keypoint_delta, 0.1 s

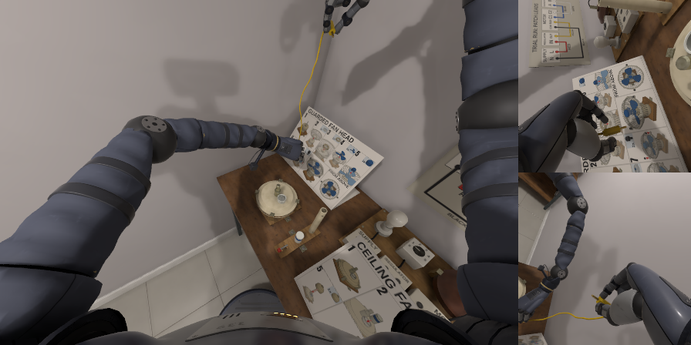R 157 78 464, -11 92 37, -99 -9 -7, 0, tips 15 38 124, 15 60 126, 6 45 63, -11 43 56, -22 42 51. L 150 501 520, 41 66 63, -85 2 53, 14, tips 15 -26 124, 15 -67 126, 6 -43 74, -10 -40 66, -21 -39 60. Base. Head 0 50. Camera 713, 0 77 64, 100 0 0

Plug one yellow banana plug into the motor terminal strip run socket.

R499500500t502517494i503483494m500500500r500500500l500500500 L503500506500500500500500500t500500500i500499500m500500500r500500500l500500500 B500500500 E500500
